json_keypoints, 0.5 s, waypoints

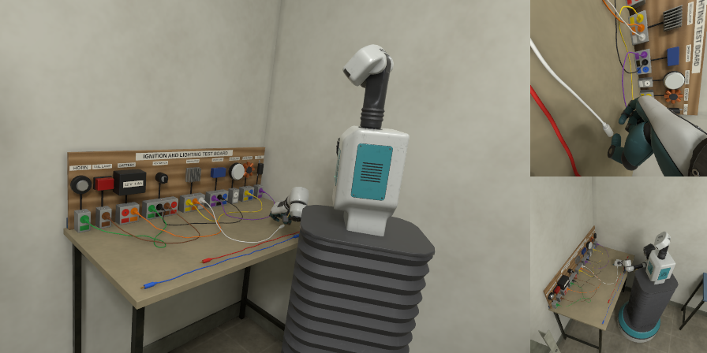R 245 -403 25, -21 -56 -81, 94 -35 0, 10, tips 18 29 106, 17 64 108, 7 43 74, -10 40 66, -22 39 60. Base. Camera 161 1041 555, 13 -97 -22, -98 -15 12
{"arm": {"points": [270.1, -336.5, 121.9, 231.2, -397.9, 25.4, 258.8, -408.3, 25.3], "thumb": [18.0, 29.4, 106.3], "index": [17.5, 64.5, 108.0], "middle": [6.7, 43.3, 73.7], "ring": [-10.0, 40.1, 65.8], "little": [-21.6, 38.8, 59.9]}, "base": [0.0, 0.0, 0.000]}

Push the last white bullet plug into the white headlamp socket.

{"arm": {"points": [268.7, -335.4, 108.6, 229.7, -396.8, 12.1, 257.2, -407.2, 12.0], "thumb": [17.8, 29.2, 106.4], "index": [17.2, 64.2, 107.9], "middle": [6.7, 43.4, 73.8], "ring": [-10.0, 40.2, 65.8], "little": [-21.4, 38.7, 60.0]}, "base": [-0.1, 0.0, 0.000]}
